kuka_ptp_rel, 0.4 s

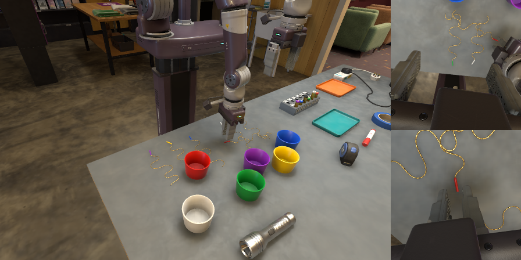R joints -16 44 41 82 1 14 -64, 414 -87 40, 0 0 -100, 98 -18 0, 20. L joints -18 24 16 96 0 44 18, 448 64 275, 0 0 -100, 0 -100 0, 94. Torso joints 821. Camera 866 -534 524, -66 45 -60, 53 84 4

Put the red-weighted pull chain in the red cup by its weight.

R: PTP_REL {A1 -0.09, A2 3.65, A3 0.34, A4 -2.52, A5 -1.23, A6 -1.74, A7 1.99}
L: PTP_REL {A1 -0.01, A2 -0.06, A3 0.01, A4 0.06, A5 -0.01, A6 -0.03, A7 0.02}
